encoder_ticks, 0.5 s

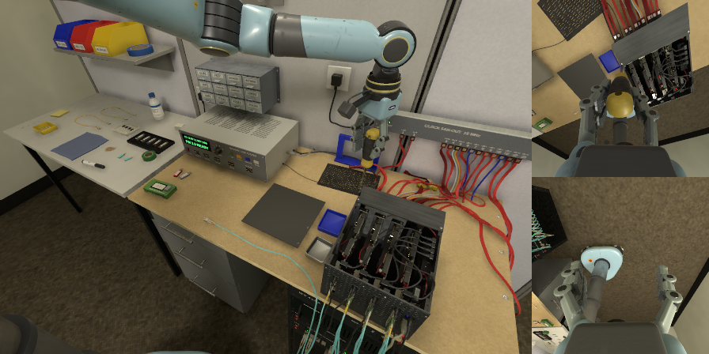R joints 28 0 81 0 -113 0, 507 -241 1056, -6 0 -100, 0 -100 0, 104. L joints 6 61 67 61 -84 40, 354 677 1056, 1 0 -100, 87 -50 0, 32. Torso joints 692. Camera 423 132 1419, -42 63 -65, 86 51 -6
2372,2047,2971,2047,765,2048,104,2114,2742,2805,2741,1094,2498,32,692

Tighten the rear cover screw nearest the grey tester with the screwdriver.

2373,2048,2970,2047,766,2048,104,2130,2730,2804,2724,1083,3263,0,692
